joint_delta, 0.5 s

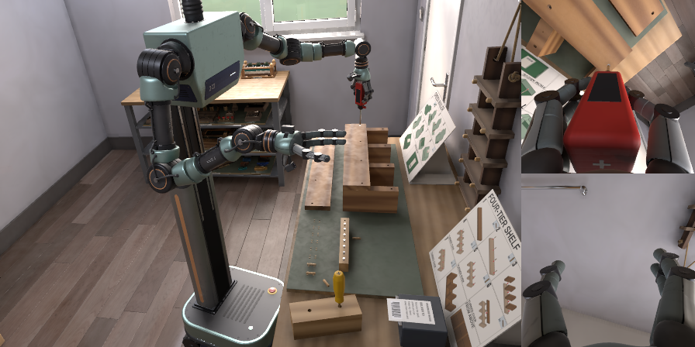R joints -5 14 128 0 -32 -82, 587 -272 1310, 100 2 1, -2 99 -10, 126, tips 0 -73 145, 12 71 147, -12 71 147. L joints 18 57 58 52 -89 -59, 428 669 1075, 1 3 -100, -84 55 0, 35, tips 0 25 144, 12 -28 146, -12 -27 146. Torso joints 932. Base. Camera 863 -1140 1784, -42 75 -51, 89 44 -10

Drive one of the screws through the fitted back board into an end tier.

R505489499505496483500i500500500m500500500 L510483473484507474485t500467484i500529490m500528491 T499 B500500500
